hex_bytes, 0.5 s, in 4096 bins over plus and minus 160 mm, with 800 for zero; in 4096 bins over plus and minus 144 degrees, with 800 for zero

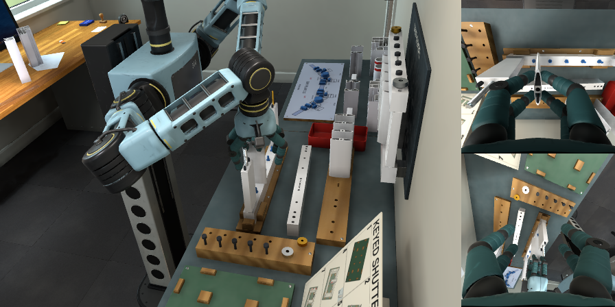R 6 515 748, -1 99 17, -100 1 -7, 69, tips 19 -43 131, 19 43 131, -19 43 131, -19 -43 131. L -1 628 971, 0 100 0, 29 0 96, 3, tips 19 9 130, 19 -10 131, -19 -10 130, -19 9 130. Base. Camera 834, -6 56 83, 99 10 0

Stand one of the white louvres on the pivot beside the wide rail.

8008008008008008005FE8008008008008008008008008008008008008017A480E800800800FFF800800800800800800800800800800800800800800800
